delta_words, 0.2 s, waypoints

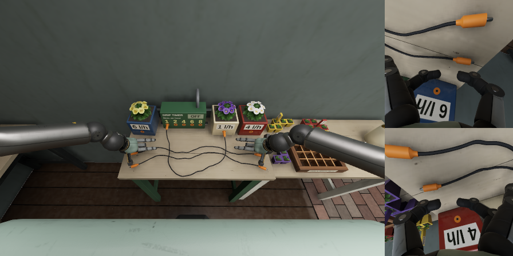R 337 726 381, -3 93 36, -96 -13 25, 28, tips 0 -24 129, 23 102 129, 0 22 130, -23 103 129. L -303 728 384, 5 94 35, -97 12 -20, 28, tips 0 24 129, 23 -103 129, 0 -22 131, -23 -103 129. Base. Head 0 54. Camera 1609, 0 81 58, 100 0 0

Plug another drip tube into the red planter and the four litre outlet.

R right 2 up 3 near 3 tipnear 1 cw 9 open 1t500501500i500499500m500500500r500499500 L left 2 up 4 near 2 tipnear 1 ccw 9 close 1t500500500i500500500m500499500r500500500 B500500500 E499500
